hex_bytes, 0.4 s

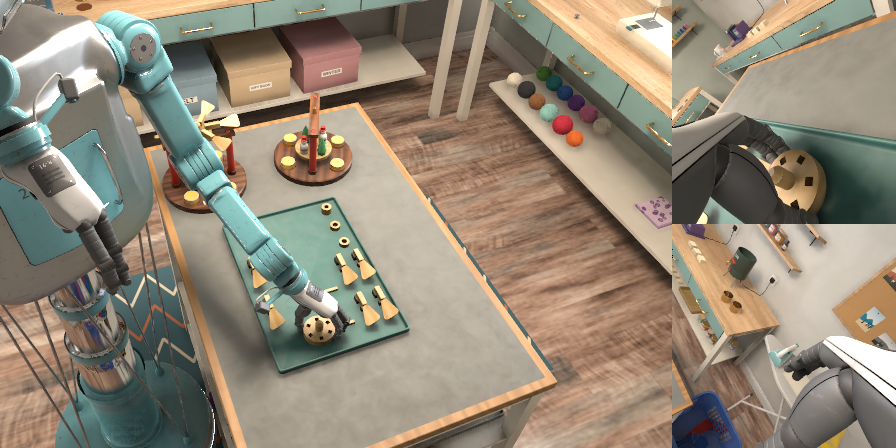R -266 593 500, 0 100 0, 71 0 -71, 96, tips 15 -12 123, 21 106 124, 4 106 125. L 15 1187 796, 0 100 0, -99 0 16, 64, tips 15 -7 125, 24 -86 125, 6 -86 125. Base. Camera 1208, 3 73 68, 100 -4 0

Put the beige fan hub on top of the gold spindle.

8008008008008008000008008008008008008008008008007F47F77CD8008008007CD8007FB7F47FD80F800800800800800800800
